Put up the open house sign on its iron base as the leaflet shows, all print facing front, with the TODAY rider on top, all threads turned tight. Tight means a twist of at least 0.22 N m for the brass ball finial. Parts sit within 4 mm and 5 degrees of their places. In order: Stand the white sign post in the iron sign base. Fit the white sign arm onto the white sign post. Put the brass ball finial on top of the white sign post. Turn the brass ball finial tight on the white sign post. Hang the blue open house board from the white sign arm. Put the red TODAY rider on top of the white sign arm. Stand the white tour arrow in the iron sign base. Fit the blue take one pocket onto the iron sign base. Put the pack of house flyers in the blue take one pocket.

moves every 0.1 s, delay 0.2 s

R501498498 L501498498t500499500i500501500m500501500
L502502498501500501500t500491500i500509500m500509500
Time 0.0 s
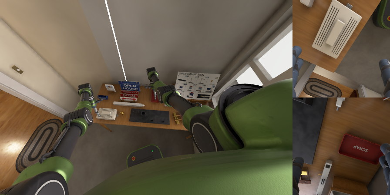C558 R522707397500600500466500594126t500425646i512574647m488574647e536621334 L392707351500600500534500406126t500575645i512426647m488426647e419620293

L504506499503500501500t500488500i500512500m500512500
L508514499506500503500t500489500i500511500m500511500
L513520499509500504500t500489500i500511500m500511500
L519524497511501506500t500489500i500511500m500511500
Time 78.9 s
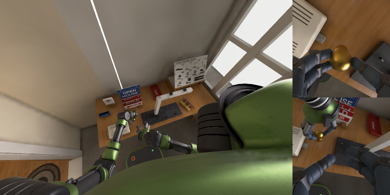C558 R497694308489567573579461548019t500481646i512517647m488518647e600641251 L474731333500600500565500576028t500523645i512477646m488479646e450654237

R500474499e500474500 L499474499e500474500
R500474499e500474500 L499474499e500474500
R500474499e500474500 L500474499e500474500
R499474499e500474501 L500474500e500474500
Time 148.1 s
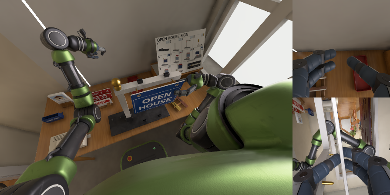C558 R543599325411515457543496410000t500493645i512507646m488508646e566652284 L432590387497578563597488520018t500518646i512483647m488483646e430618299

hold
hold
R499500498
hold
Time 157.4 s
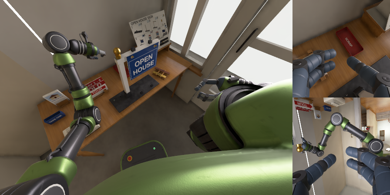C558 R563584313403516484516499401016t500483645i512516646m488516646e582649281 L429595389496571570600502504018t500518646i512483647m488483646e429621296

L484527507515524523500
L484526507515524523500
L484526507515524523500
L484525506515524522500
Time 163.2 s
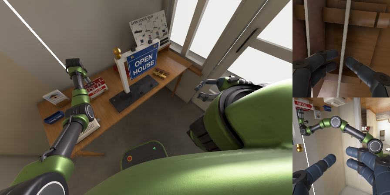C558 R563584313403516484516499401016t500483645i512516646m488516646e582649281 L384660387507599492434510574009t500513646i512487647m488487646e422616298

Lt500495500i500505500m500505500
Lt500500499i500505500m500505500
Lt500494497i500505498m500504498
Lt500483491i500512494m500511494
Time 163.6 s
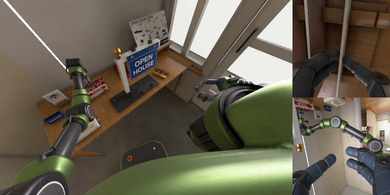C558 R563584313403516484516499401016t500483645i512516646m488516646e582649281 L384659387507599492434510574001t500510646i512492647m488491647e422616299

Lt500474485i500517490m500517490
Lt500473484i500519489m500519490
Lt500475485i500520489m500519490
L500498499
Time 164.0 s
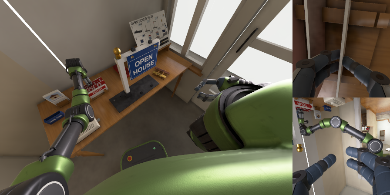C558 R563584313403516484516499401016t500483645i512516646m488516646e582649281 L384660387507599492434510574000t500508645i512493646m488493646e422616298

L500496499
L500491499
L500486498
L500479498
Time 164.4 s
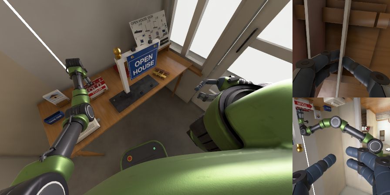C558 R563584313403516484516499401016t500483645i512516646m488516646e582649281 L384659387507599492434511574000t500508644i512493646m488493646e422616299

L500474498
L499472499
L499473499500501500500
L499479499
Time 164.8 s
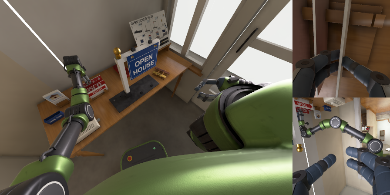C558 R563584313403516484516499401016t500483645i512516646m488516646e582649281 L384652387507599492434510574000t500508644i512493646m488493646e421614299

L500484499
hold
hold
hold
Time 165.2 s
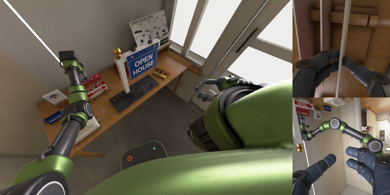C558 R563584313403516484516499401016t500483645i512516646m488516646e582649281 L384646387507599492435510575000t500508644i512493646m488493646e421612301

hold
R500498498 L500498499
R500494498e500495501 L500494499e500494501
R500488499e499489500 L500488499e500488501
R499482499e499482500 L500481499e500481500
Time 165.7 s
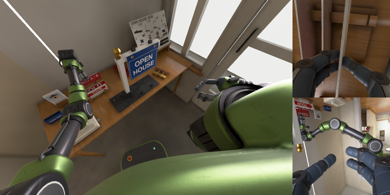C558 R563584313403516484516499401016t500483645i512516646m488516646e582648281 L384645387507599492435510575000t500508644i512493646m488493646e421612301

R499476499e500477501 L499475499e500476501
R499470498e503473503 L499470498e500473501
R500467498e505471503 L499467499e499471502
R500469498e503472502 L500469499t500476487m500520490e500471501
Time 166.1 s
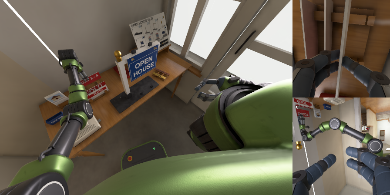C558 R563584313403516484516499401016t500483645i512516646m488516646e583647282 L384644387507599492435510575000t500508644i512493646m488493646e421611301

R500472499e500473501 L500471499e500472501
R500473499e499474500 L500473499e500473501
R499475499e498474500 L500474498e500473500
R499474499e499474500 L500473498e500473501
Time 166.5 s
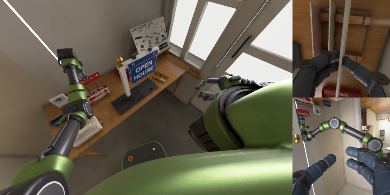C558 R563582313403516484516500401016t500483645i512516646m488516646e584647282 L384643387507599492435510575000t500508645i512493646m488493646e421611301

R499473498e500474501 L500473498e500473501
R500473498e500474501 L499473499e500473501
R500473498e500474501 L499473499e500473501
R500475499e498475500 L500474499e500473501
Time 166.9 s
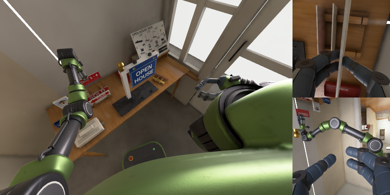C558 R563582313403516484516499401016t500483645i512516646m488516646e584647282 L384643387507599492435510575000t500508645i512493646m488493646e421611301

R500475499e498475500 L500474499e500473501
R500475499e498475500 L500475499e500473501
R499474498e499474500 L500474499e500473501
R499473498e499474500 L500473498e500473501
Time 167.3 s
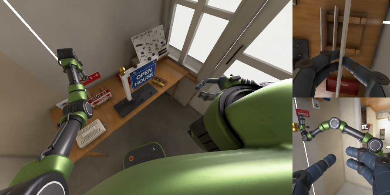C558 R563583313403516484516500401016t500483645i512516646m488516646e583647282 L384643387507599492435510575000t500508645i512493646m488493646e421611301

R499473498e499474500 L500473498e500473500
R500473498e499473501 L499473498e500472501
R500475499e498474500 L499475499e500473500
R500479499e494476498 L499479499e500474500
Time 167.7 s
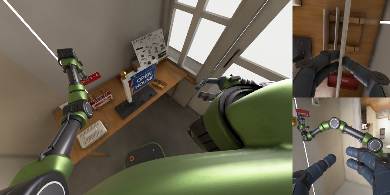C558 R563583313403516484516499401016t500483645i512516646m488516646e583647282 L384643387507599492435510575000t500508645i512493646m488493646e421611301

R499485499e494482498 L500485499e500481500
hold
hold
hold
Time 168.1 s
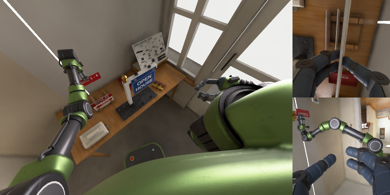C558 R563584313403516484516499401016t500483645i512516646m488516646e582648281 L384645387507599492435510575000t500508645i512493646m488493646e421612300

L501498499
R500499498 L505496500
L512494501
L523490503
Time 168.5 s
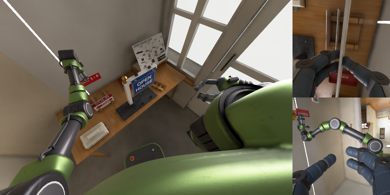C558 R563584313403516484516499401016t500483645i512516646m488516646e582649281 L384645387507599492435510575000t500508645i512493646m488493646e421612300

L535486506499500500500
L547481508499500499500
L555478510499501499500
L559477511499501499500t500477487i500521488m500520489
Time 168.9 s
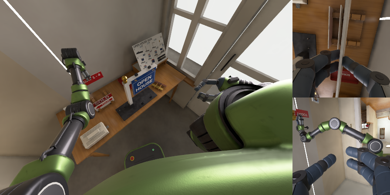C558 R563584313403516484516500401016t500483645i512516646m488516646e582649281 L392642389507599492435511575000t500508645i512493646m488493646e426612302

L560476511
L561477510499500499500
L561477509499500499500
L561477509
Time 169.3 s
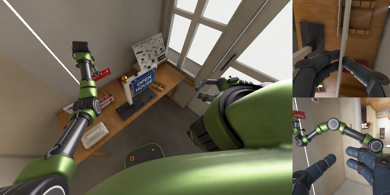C558 R563584313403516484516499401016t500483645i512516646m488516646e582649281 L412635393508599491435512575000t500508645i512493646m488493646e435609306

L560476508499501499500
L561477508
L561476507
L561477507
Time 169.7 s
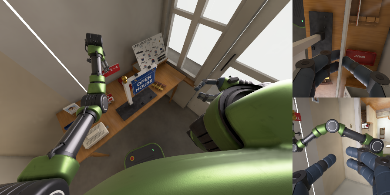C558 R563584313403516484516499401016t500483645i512516646m488516646e582649281 L433627396508599490436513576000t500508645i512493646m488493646e445604310

L561476506
L561476506501501500500
L561476504
L561476503501501500500
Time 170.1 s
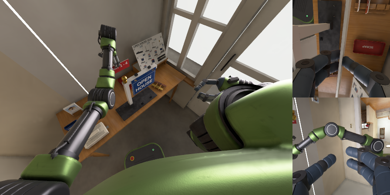C558 R563584313403516484516499401016t500483645i512516646m488516646e581649281 L454620399509599489436514576000t500508645i512493646m488493646e456597314

L561476501501501499500
L561477497
L560479493500500500500
L555485489500499500500
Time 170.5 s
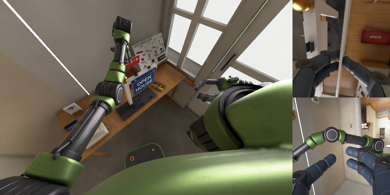C558 R563584313403516484516499401016t500483645i512516646m488516646e581649281 L475612401509599490437513577000t500508645i512493646m488493646e467588315

L548490487499498500500
L535498488499498500500
L524503490499498500500
L512507493
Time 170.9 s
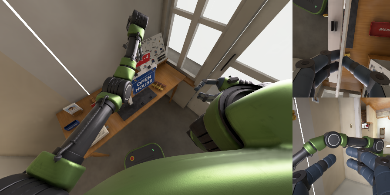C558 R563584313403516484516499401016t500483645i512516646m488516646e581649281 L493607398508599490436513576000t500508645i512493646m488493646e476583314

L505508496499499500500
hold
L500502498
hold
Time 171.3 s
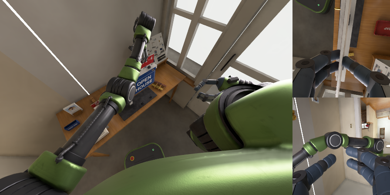C558 R562584313403516484516499401016t500483645i512516646m488516646e581649281 L498610397508599489435514575000t500508645i512493646m488493646e478584313

hold
hold
hold
L498499498
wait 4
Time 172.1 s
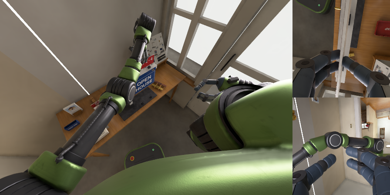C558 R563584313403516484516499401016t500483645i512516646m488516646e581649281 L498610396508599488435514575000t500508645i512493646m488493646e478584313

L499501497501500501500
L499503496
L500504495
L500505496
L500506497
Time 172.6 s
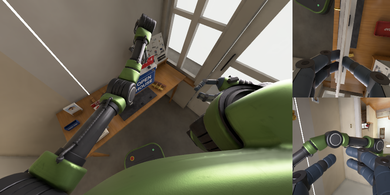C558 R563584313403516484516499401016t500483645i512516646m488516646e581649281 L498611396508599489435513575000t500508645i512493646m488493646e478586313

L499507498
L499506498
L499506498
L499506498
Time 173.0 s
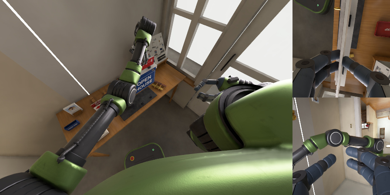C558 R563584313403516484516499401016t500483645i512516646m488516646e581649281 L498614396507599489435513575000t500508645i512493646m488493646e478587312

L499506498
L499506498
L499506498
L499506498t500478488m500521488
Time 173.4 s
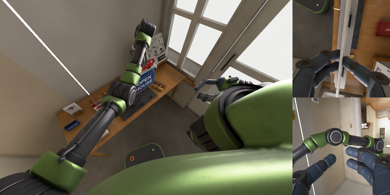C558 R563584313403516484516499401016t500483645i512516646m488516646e581649281 L498616396508599489435513575000t500508645i512493646m488493646e478589312

L499506498501500500500
hold
hold
hold
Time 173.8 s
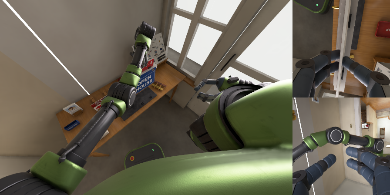C558 R563584313403516484516499401016t500483645i512516646m488516646e581649281 L498618396507599490435513575000t500508645i512493646m488493646e478591311

Lt500483492i500516492m500516492
L499501499t500494498i500506498m500506498
Lt500501500i500499500m500499500
Lt500502500i500498500m500498500
L499501498t500503500i500497500m500497500
Lt500504500i500496500m500496500
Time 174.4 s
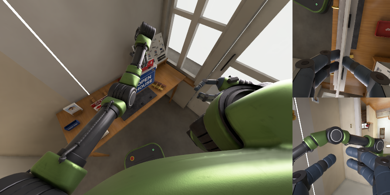C558 R563584313403516484516500401016t500483645i512516646m488516646e581649281 L498618396507599490435512575001t500510645i512492647m488491646e478591311

Lt500507500i500493500m500493500
hold
hold
hold
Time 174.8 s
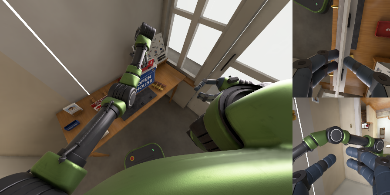C558 R563584313403516484516499401016t500483645i512516646m488516646e581649281 L498619396507599490435513575012t500515645i512487646m488486646e478591311

hold
L499497499
L499494499
L499487498
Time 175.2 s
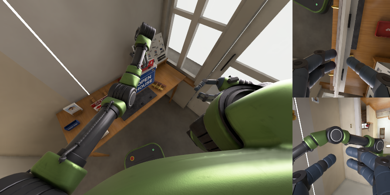C558 R563584313403516484516499401016t500483645i512516646m488516646e581649281 L498619396507599490435513575017t500518645i512484647m488484646e478591311

L500480498
L500475498
L500473498
L499476498
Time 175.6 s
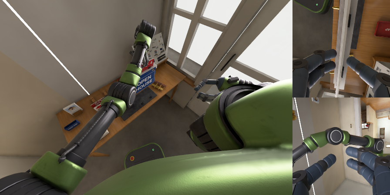C558 R563584313403516484516499401016t500483645i512516646m488516646e581649281 L498614396507599490435512575017t500518645i512484647m488484646e478588312

L499480499
L499488499
hold
hold
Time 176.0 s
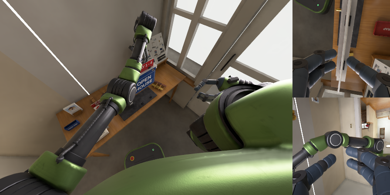C558 R563584313403516484516499401016t500483645i512516646m488516646e581649281 L498607396507599490435512575017t500518645i512484647m488484646e479583313

hold
B501500501
B506504509
B515512524
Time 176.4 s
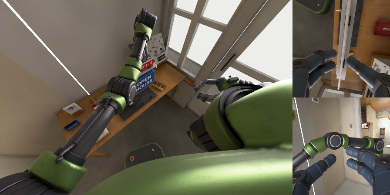C558 R563584313403516484516499401016t500483645i512516646m488516646e581649281 L498606396507599490435512575017t500518645i512484647m488484646e479583313

B525521540
B534527553
B539532562
B542535566
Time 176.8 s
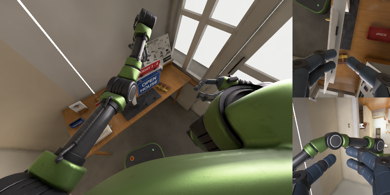C558 R561584313403516484516500401016t500483645i512516646m488516646e574649286 L496605396507599490435512575017t500518645i512484647m488484646e471584316

B541534565
B536530559
B529525550
B522518536
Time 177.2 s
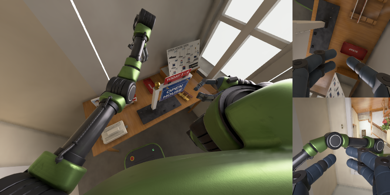C558 R563584312403516484516499401016t500483645i512516646m488516646e579649282 L498606395508599490435513575017t500518645i512484647m488484646e476583312

B512510520
hold
hold
hold
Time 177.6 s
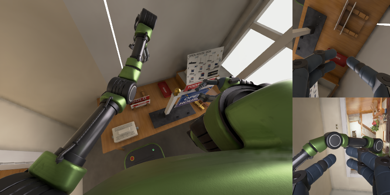C558 R564584312403517484516499401016t500483645i512516646m488516646e584649280 L499606395508599490435513575017t500518645i512484647m488484646e481583312

hold
hold
hold
hold
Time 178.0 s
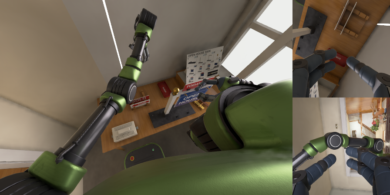C558 R562584313403516484516500401016t500483645i512516646m488516646e580649282 L498606396507599490435512575017t500518645i512484647m488484646e478583314

hold
hold
hold
hold
